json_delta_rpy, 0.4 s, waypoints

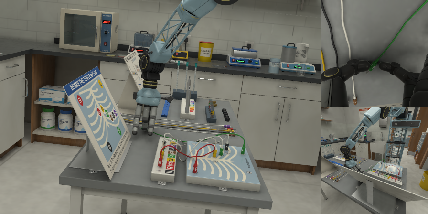R 709 -448 806, 2 11 -99, 22 97 12, 20, tips 0 -23 157, 30 125 157, 0 21 160, -30 119 162. Camera 908 1138 1298, -15 -96 -24, -99 13 9

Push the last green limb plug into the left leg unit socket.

{"arm": {"position": {"x": 0.5, "y": 0.8, "z": -1.2}, "rotation": {"roll": 0.2, "pitch": 0.0, "yaw": 0.0}, "grip": 0.05, "thumb": {"thumb_x": 0.0, "thumb_y": 5.6, "thumb_z": 0.0}, "index": {"index_x": 0.0, "index_y": 0.3, "index_z": 0.3}, "middle": {"middle_x": 0.0, "middle_y": -8.0, "middle_z": 0.0}, "ring": {"ring_x": 0.0, "ring_y": 5.5, "ring_z": -5.6}}}
